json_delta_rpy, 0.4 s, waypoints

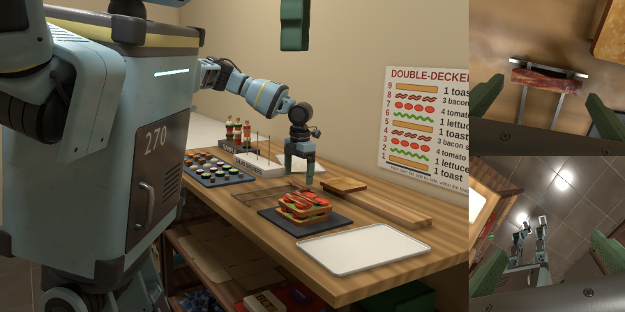R 360 -240 467, 0 0 -100, 0 -100 0, 110. L 309 571 51, 0 0 -100, 65 -76 0, 110. Base. Camera 403 -729 457, -23 94 -25, 97 23 0

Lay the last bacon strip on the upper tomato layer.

{"right": {"position": {"x": -0.2, "y": -0.2, "z": 0.1}}, "left": {"position": {"x": -0.2, "y": -1.3, "z": -28.3}, "rotation": {"roll": 0.1, "pitch": -0.5, "yaw": 0.0}}, "base": {"forward": -0.1, "left": 0.1, "turn_left": 0.0}}
